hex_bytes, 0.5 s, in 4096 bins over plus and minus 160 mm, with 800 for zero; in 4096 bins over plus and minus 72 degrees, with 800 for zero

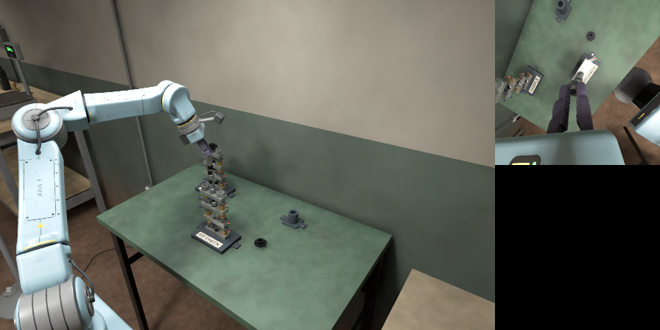R -143 435 912, 42 91 4, 9 0 -100, 11. Base. Camera 767, -2 47 88, 100 5 0

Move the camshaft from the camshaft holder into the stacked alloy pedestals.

6C67FEAB77FC800805FFF800800800
